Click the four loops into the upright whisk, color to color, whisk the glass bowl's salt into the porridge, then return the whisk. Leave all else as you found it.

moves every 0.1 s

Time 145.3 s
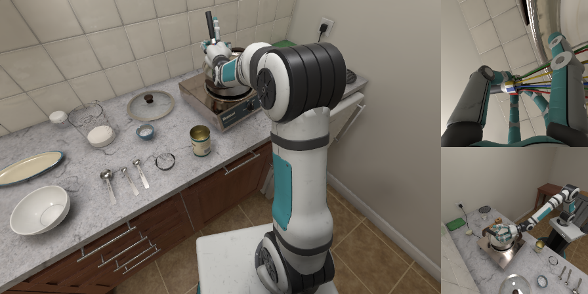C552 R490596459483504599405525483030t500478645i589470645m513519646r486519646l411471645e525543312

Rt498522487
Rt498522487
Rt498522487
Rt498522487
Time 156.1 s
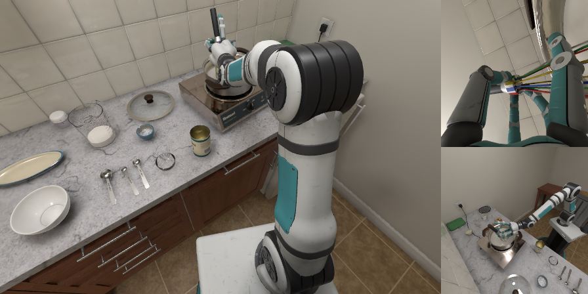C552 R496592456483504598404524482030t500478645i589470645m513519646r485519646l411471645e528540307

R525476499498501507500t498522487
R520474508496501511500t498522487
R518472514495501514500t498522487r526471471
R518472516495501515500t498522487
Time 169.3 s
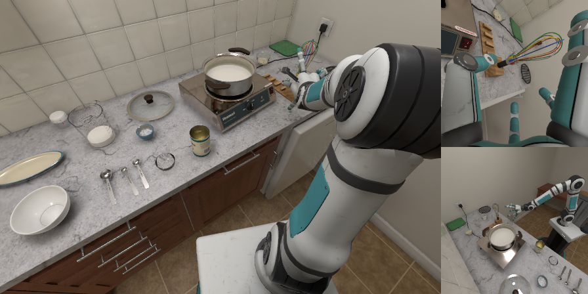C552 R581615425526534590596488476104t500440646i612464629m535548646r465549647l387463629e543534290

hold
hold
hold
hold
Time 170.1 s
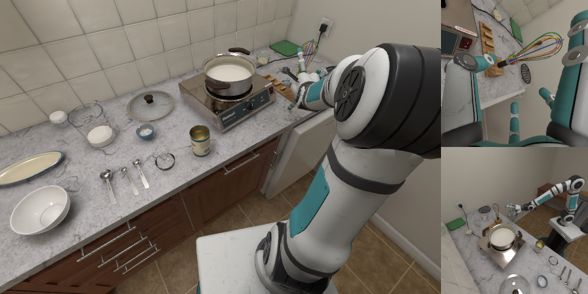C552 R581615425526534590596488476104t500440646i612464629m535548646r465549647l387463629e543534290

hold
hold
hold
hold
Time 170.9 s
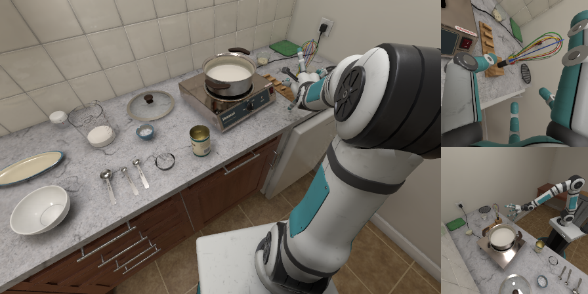C552 R581615425526534590596488476104t500440646i612464629m535548646r465549647l387463629e543534290

done
